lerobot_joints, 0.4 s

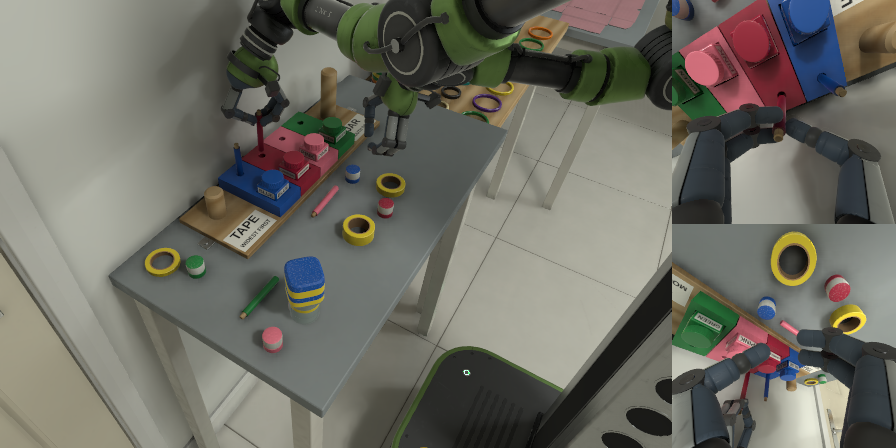R joints -32 -9 106 -36 -67 -97, 469 -36 109, 25 26 -93, -78 63 -3, 26, tips 0 -22 129, 12 20 130, -12 21 131. L joints -23 40 43 -41 -80 -90, 673 42 117, 0 0 -100, 49 87 0, 1, tips 0 9 129, 12 -9 130, -12 -8 130. Torso joints 803. Base. Camera 135 650 689, 35 -59 -72, -84 -53 3
{"right_j1.pos": -31.8, "right_j2.pos": -8.7, "right_j3.pos": 106.2, "right_j4.pos": -35.7, "right_j5.pos": -67.3, "right_j6.pos": -97.1, "right_grip.pos": 20, "right_thumb_x.pos": 0.0, "right_thumb_y.pos": -22.1, "right_thumb_z.pos": 129.3, "right_index_x.pos": 11.5, "right_index_y.pos": 20.4, "right_index_z.pos": 130.4, "right_middle_x.pos": -11.5, "right_middle_y.pos": 20.8, "right_middle_z.pos": 130.9, "left_j1.pos": -23.4, "left_j2.pos": 39.8, "left_j3.pos": 43.0, "left_j4.pos": -40.6, "left_j5.pos": -80.3, "left_j6.pos": -89.9, "left_grip.pos": 1, "left_thumb_x.pos": 0.0, "left_thumb_y.pos": 9.1, "left_thumb_z.pos": 128.8, "left_index_x.pos": 11.5, "left_index_y.pos": -9.5, "left_index_z.pos": 130.4, "left_middle_x.pos": -11.5, "left_middle_y.pos": -8.1, "left_middle_z.pos": 130.0, "t1.pos": 803.1, "forward.pos": 0.0, "left.pos": 0.0, "turn_left.pos": 0.0}

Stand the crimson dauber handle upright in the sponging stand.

{"right_j1.pos": -31.8, "right_j2.pos": -8.7, "right_j3.pos": 106.2, "right_j4.pos": -35.7, "right_j5.pos": -67.3, "right_j6.pos": -97.1, "right_grip.pos": 20, "right_thumb_x.pos": 0.0, "right_thumb_y.pos": -21.4, "right_thumb_z.pos": 129.6, "right_index_x.pos": 11.5, "right_index_y.pos": 20.7, "right_index_z.pos": 130.5, "right_middle_x.pos": -11.5, "right_middle_y.pos": 21.1, "right_middle_z.pos": 131.0, "left_j1.pos": -23.5, "left_j2.pos": 40.2, "left_j3.pos": 41.8, "left_j4.pos": -40.7, "left_j5.pos": -79.6, "left_j6.pos": -89.3, "left_grip.pos": 0, "left_thumb_x.pos": 0.0, "left_thumb_y.pos": 7.5, "left_thumb_z.pos": 128.0, "left_index_x.pos": 11.5, "left_index_y.pos": -7.5, "left_index_z.pos": 129.3, "left_middle_x.pos": -11.5, "left_middle_y.pos": -7.3, "left_middle_z.pos": 129.4, "t1.pos": 803.1, "forward.pos": 0.0, "left.pos": 0.0, "turn_left.pos": 0.0}
